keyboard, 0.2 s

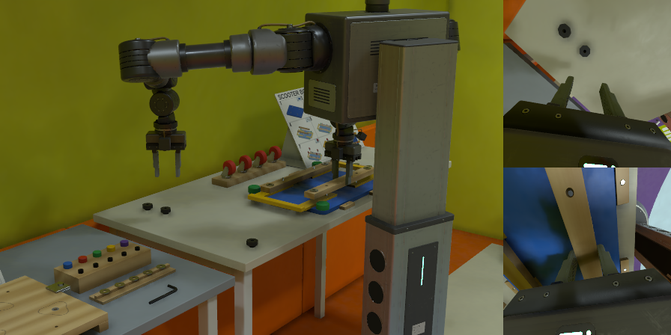R 290 673 2205, 0 100 0, 77 0 -63, 37. L -248 586 1997, 0 100 0, 100 0 -1, 49. Base. Camera 727, 0 28 96, 100 0 0

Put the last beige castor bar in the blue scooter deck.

R> f5 x10
